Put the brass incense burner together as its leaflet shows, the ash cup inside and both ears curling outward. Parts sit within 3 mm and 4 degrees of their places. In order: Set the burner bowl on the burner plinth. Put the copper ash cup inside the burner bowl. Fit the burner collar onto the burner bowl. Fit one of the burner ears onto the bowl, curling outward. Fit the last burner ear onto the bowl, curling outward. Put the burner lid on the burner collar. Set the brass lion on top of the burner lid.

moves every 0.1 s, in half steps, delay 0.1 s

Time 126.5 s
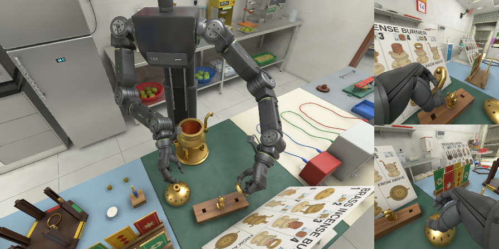C544 R490649336561571464449500414031t513518604i520561605m505561605r492534556l482532550e425624430 L542647322424562481491518598003t515474590i515454592m505463553r491464547l482465543e579611426

L504522501501488549500
L502522502501488549500
L502522502502488547500
L500518502502488545500
L500514502500490539500
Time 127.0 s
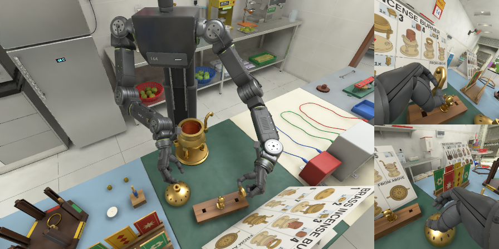C544 R490649336561571464449500414031t513518604i520561605m505561605r492534556l482532550e425624430 L543650321410535475478512597003t515474590i515454592m505463553r491464547l482465543e569620426

L498512502501492533500
L498510502500494527500
L498506502500496520500
L498504502501496514500
hold
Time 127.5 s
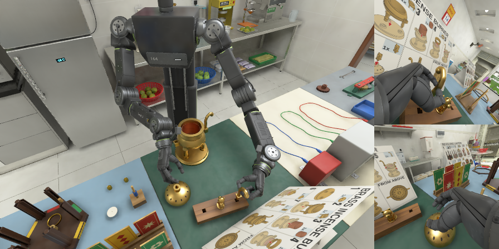C544 R490649336561571464449500414031t513518604i520561605m505561605r492534556l482532550e425624430 L543652321406518472473507596003t515474590i515454592m505463553r491464547l482465543e564622424

L498498502
Lt500489495
hold
hold
hold
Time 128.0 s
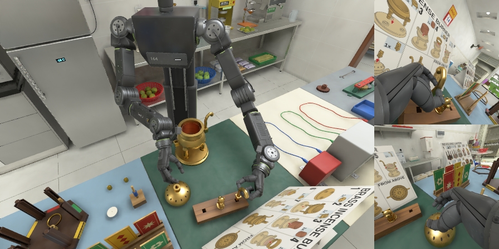C544 R490649336561571464449500414031t513518604i520561605m505561605r492534556l482532550e425624430 L543652321406516471472506596003t515474590i515454592m505463553r491464547l482465543e563623424

hold
hold
L501496504
hold
hold
L498496502
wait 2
L497498503500502500500
L497504503500504502500
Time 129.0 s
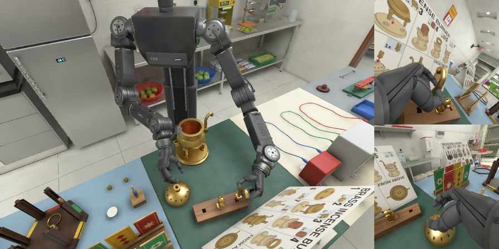C544 R490649336561571464449500414031t513518604i520561605m505561605r492534556l482532550e425624430 L543652321406517471472506596003t515474590i515454592m505463553r491464547l482465543e563622424

L495508503
L494510501502504502500
L496508501502504502500
L497508503
L498506502
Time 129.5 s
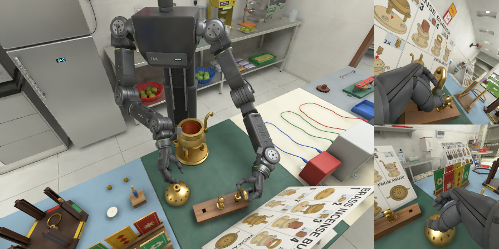C544 R490649336561571464449500414031t513518604i520561605m505561605r492534556l482532550e425624430 L543654321405516474474505596003t515474590i515454592m505463553r491464547l482465543e562622422

L497506505
L498506502
L498506502
L498508502
L497510503
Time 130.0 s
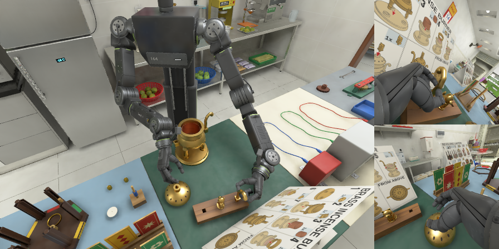C544 R490649336561571464449500414031t513518604i520561605m505561605r492534556l482532550e425624430 L543656321405515474475504597003t515474590i515454592m505463553r491464547l482465543e560621420

L497512505
L497512505
L498512502
L498512502
L498510502
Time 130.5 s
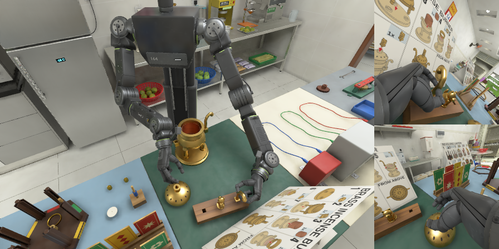C544 R490649336561571464449500414031t513518604i520561605m505561605r492534556l482532550e425624430 L543659321405515474475504597003t515474590i515454592m505463553r491464547l482465543e558619416

hold
hold
hold
hold
Lt500492496i502509494
R498498502 Lt500497499i501503498
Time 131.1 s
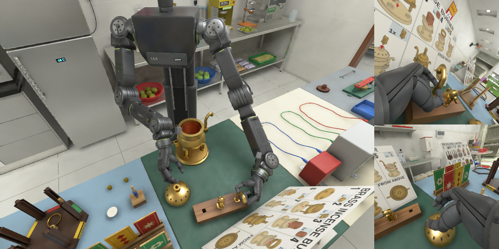C544 R490649336561571464449500414031t513518604i520561605m505561605r492534556l482532550e425624430 L543660321405515474475504597003t515474590i516454592m505463553r491464547l482465543e557618414

Lt500501500i500499500
hold
Lt500502500i500498500
Lt500503500i500498500
Lt499506500i499493499m500500501r500501501l500501501
Li498492500m500501505
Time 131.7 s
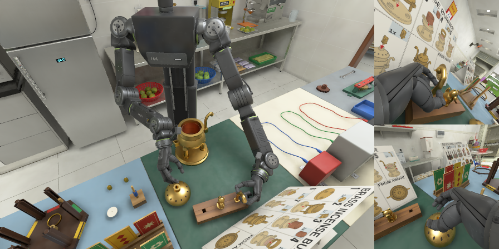C544 R490649336561571464449500414031t513518604i520561605m505561605r492534556l482532550e425624430 L543660321405516474475504597007t515476590i516451592m505463553r491464547l482465543e557618414

Lt500502500m500501506r500501505l500502504
Lt500498500i500497500m500501506r500501504
Li500499500m500500505l501502503
Lr500501503l501501502
L499496504l501500502
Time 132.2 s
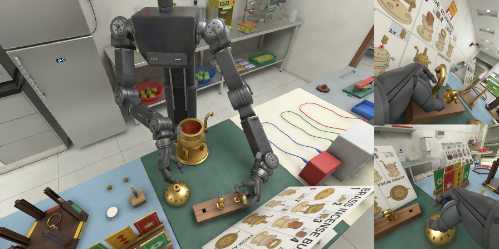C544 R490649336561571464449500414031t513518604i520561605m505561605r492534556l482532550e425624430 L543660321405515474475504597013t514479590i514443592m505464560r491466552l482467547e557618414

L506494507
L512490510r500500502l500500501
L521488512l500500501
L529484512l500500501
L540482516
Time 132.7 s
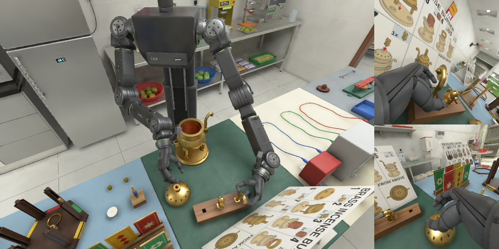C544 R490649336561571464449500414031t513518604i520561605m505561605r492534556l482532550e425624430 L545659321405516474475504597012t514478590i514443592m505464562r491467555l482468549e559618416

L549478518
L549478518
L540480516
L527484510
L512490508
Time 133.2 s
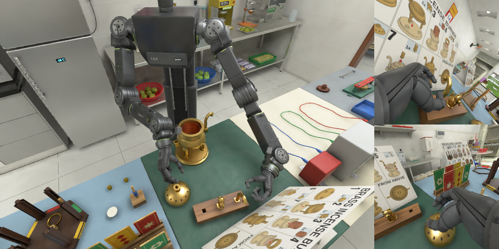C544 R490649336561571464449500414031t513518604i520561605m505561605r492534556l482532550e425624430 L554656324405516474475504597012t514478590i514443592m505464562r491467555l482468550e564617417

hold
hold
hold
Lt500501501i500499502m500500501
Lt500506507i500492508m499499510
Lt500517513i501481513m499489528
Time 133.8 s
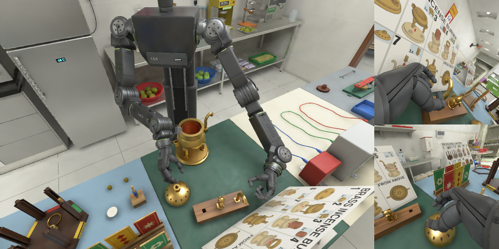C544 R490649336561571464449500414031t513518604i520561605m505561605r492534556l482532550e425624430 L555656324405515474475504597015t514480593i514440595m505464565r491467555l482468550e564617418

Lt501527512i504476511m499463540
Lt499524506i504478504m501451531
Lt498516500i503490500m501462514
Li503495498m501478501
Li502498499
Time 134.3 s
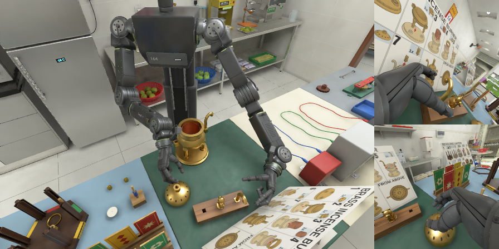C544 R490649336561571464449500414031t513518604i520561605m505561605r492534556l482532550e425624430 L555656324405515474475504597081t513509604i518413605m505417606r491467555l482468550e564617418

hold
hold
hold
R498492502 L497490505e505492495
R498478502e502480498 L497476505e503476495
R498460502e502460498 L499458504e501458496
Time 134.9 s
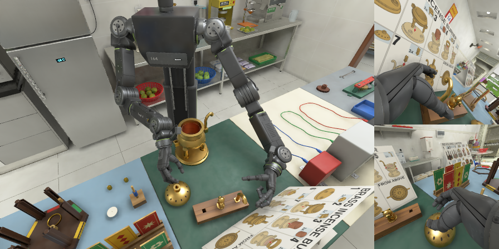C544 R490648336561571464449500414031t513518604i520561605m505561605r492534556l482532550e425623430 L555655324405516474475504597081t513510603i520411604m505411605r491467555l482468550e565616418

R498442502e501446496 L499440504e502448500
R498434502e499440496 L497430505e503444505
R498432502e501438496 L497430505e503442505
R498442502e502440498 L497440505e496438493
R498460502e502454500 L497458503e492446483
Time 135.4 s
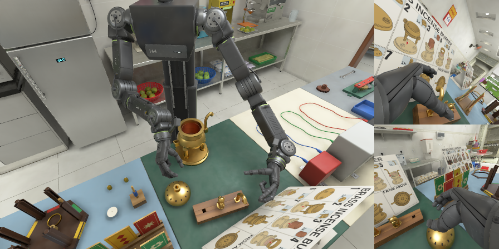C544 R490638336561571464449500414031t513518604i520561605m505561605r492534556l482532550e425614430 L555644324405516474475504597081t513510603i520411604m505411605r491467555l482468550e566608419

hold
hold
hold
hold
hold
B499499500
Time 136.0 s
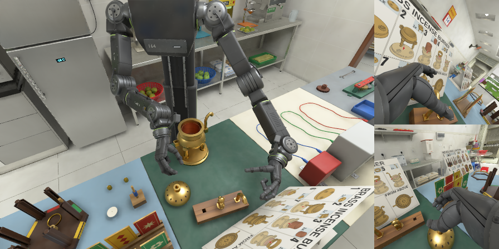C544 R490634336561571464449500414031t513518604i520561605m505561605r492534556l482532550e425609430 L555641324405515474475504597081t513510603i520411604m505411605r491467555l482468550e565602418

B493492501
B485482502
B480475503
B482478502
hold
